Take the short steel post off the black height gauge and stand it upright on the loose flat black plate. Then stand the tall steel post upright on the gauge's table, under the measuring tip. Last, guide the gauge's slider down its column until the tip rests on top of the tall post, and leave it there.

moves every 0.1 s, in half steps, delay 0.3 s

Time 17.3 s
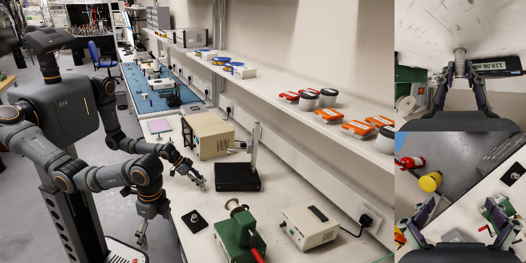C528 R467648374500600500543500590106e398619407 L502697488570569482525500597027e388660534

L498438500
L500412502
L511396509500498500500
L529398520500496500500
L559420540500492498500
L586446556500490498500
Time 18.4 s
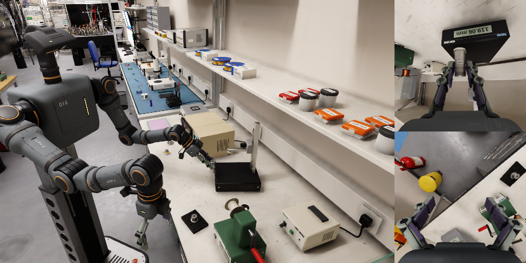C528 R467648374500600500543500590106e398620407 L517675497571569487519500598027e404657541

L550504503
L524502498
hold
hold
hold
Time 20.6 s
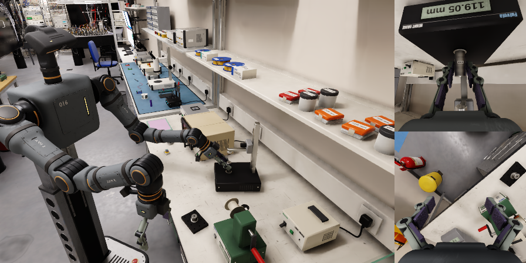C528 R467648374500600500543500590106e397620407 L535682503572569492512500599027e419651539

hold
hold
hold
hold
hold
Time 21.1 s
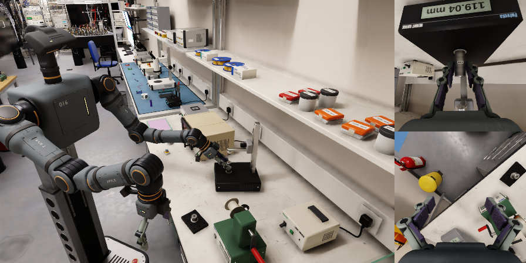C528 R467648374500600500543500590106e398620407 L535682503572569492511500599028e419651538

hold
hold
L492494501
L484486503
L468468504
L451444507
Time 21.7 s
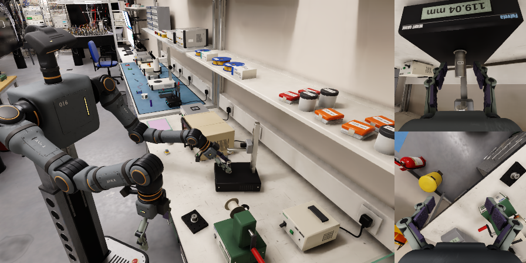C528 R467648374500600500543500590106e398620407 L535682503572569492511500599060e419651538

L441420506500498502500
L444400504500494502500
L460388499500490502500
L478386497500488502500
L494398494500488502500
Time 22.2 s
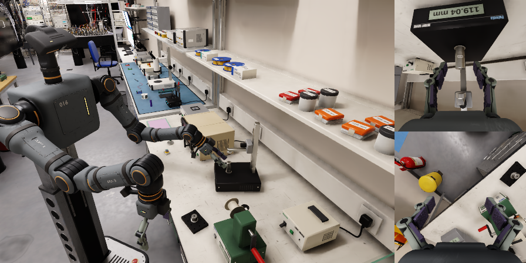C528 R467648374500600500543500590106e398620407 L529675504572569493511500599060e415652542

L502420494500490502500
L502450496500492502500
hold
L496490502
hold
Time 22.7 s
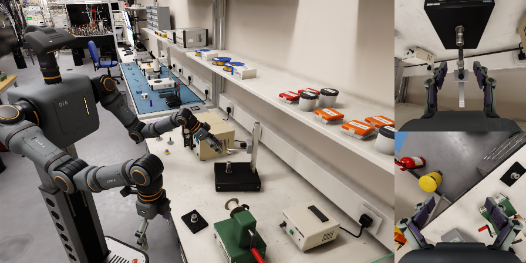C528 R467649374500600500543500590106e398619407 L524653503572570498503500600060e419651539

hold
hold
L508498501
L520498499
L542498499
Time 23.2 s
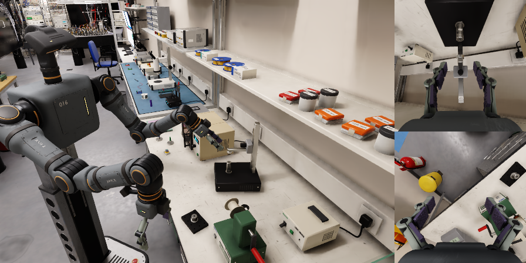C528 R467648374500600500543500590106e398620407 L524650503571570499501500600060e421650538

L560500498
L578500499
L586500500
L584500500
L574502499
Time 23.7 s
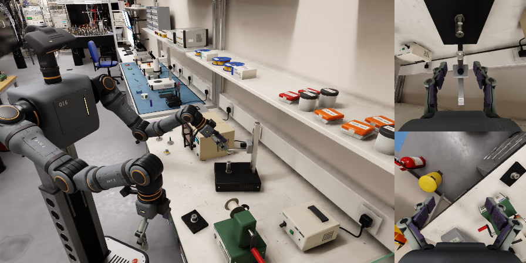C528 R467648374500600500543500590106e398620407 L532651503571570499501500600060e425648536

L554504498
L534504498
L516502499
hold
hold
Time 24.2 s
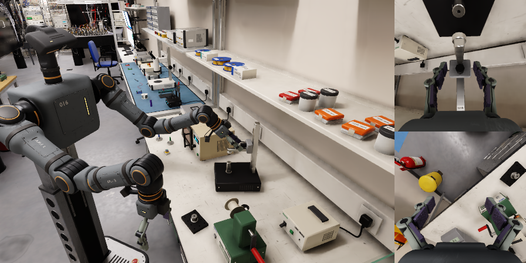C528 R467648374500600500543500590106e397620407 L548652503571571499501500600060e435640531

L496496500500500500460
L496496500500500500460
L496496500500500500460
L498498500500500500460
L498498500500500500460
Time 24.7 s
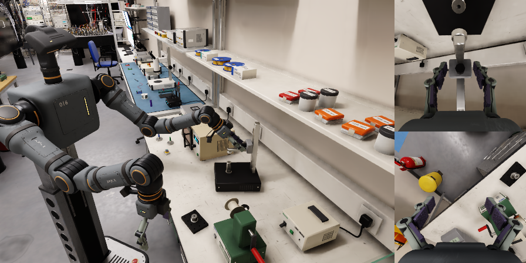C528 R467648374500600500543500590106e397620407 L550652503571570499501500600057e437638531

hold
hold
hold
hold
hold
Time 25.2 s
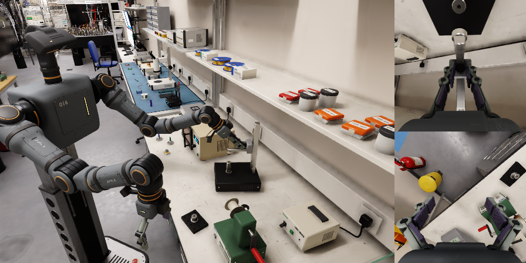C528 R467648374500600500543500590106e397620407 L550652503571570499501500600021e437638530

L498506500
L498516500
L498532500
L498542500
L498546500
L498544500
L498540500
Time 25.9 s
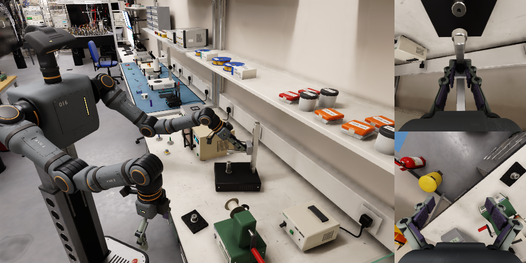C528 R467648374500600500543500590106e398620407 L550656503571570499501500600021e436639530

L498536500
L498528500
L498522500
L498518500
L498514500
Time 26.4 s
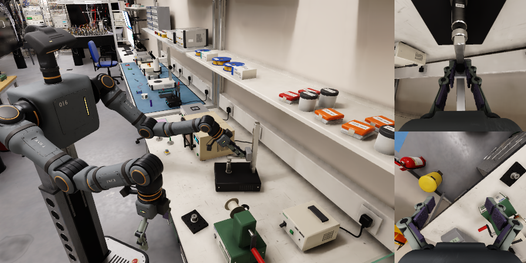C528 R467648374500600500543500590106e398620407 L550664503571570499501500600021e434641530

L498510500
hold
hold
hold
L498510500500500502539
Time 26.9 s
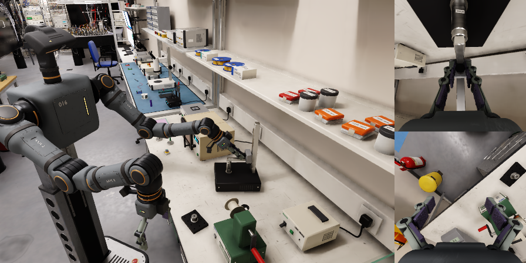C528 R466648374500600500543500590106e398620407 L550667503572570499501500600021e433641530

hold
hold
hold
hold
hold
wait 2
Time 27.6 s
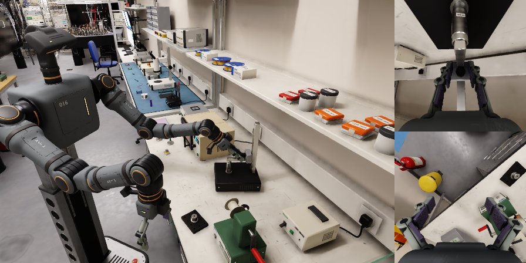C528 R467649374500600500543500590106e398620407 L550669502571570499501500600040e433642530

L492492501
L486486501
L468470500
L448452501
L426436501
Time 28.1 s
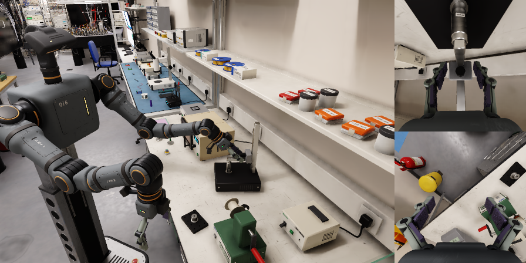C528 R467648374500600500543500590106e397620407 L550668503571570499501500600060e433642530

L408426504
L402424503
L402426503
L416438502
L438454504
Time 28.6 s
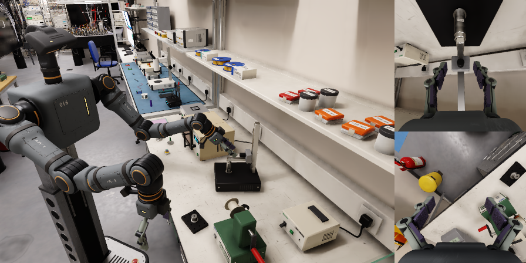C528 R467648374500600500543500590106e397620407 L539659503572570499502500600060e427646534

L462472503
L482486503
L492494501
hold
hold
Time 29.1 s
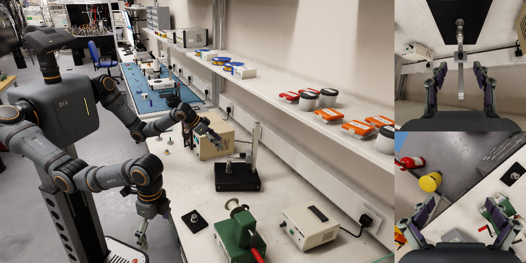C528 R467648374500600500543500590106e398619407 L523647503572570499501500600060e421650538

hold
hold
hold
hold
hold
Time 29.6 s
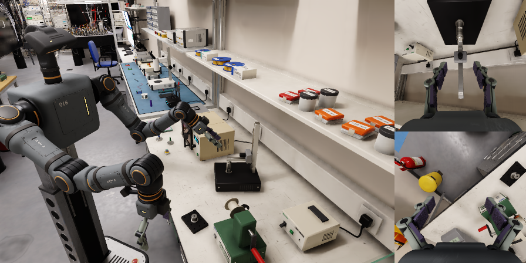C528 R467648374500600500543500590106e398620407 L522647503571570499501500600060e421650538

hold
hold
hold
hold
hold
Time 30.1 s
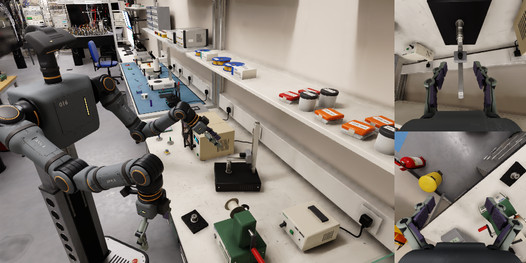C528 R467648374500600500543500590106e398620407 L522647503571570499501500600060e421650538

done
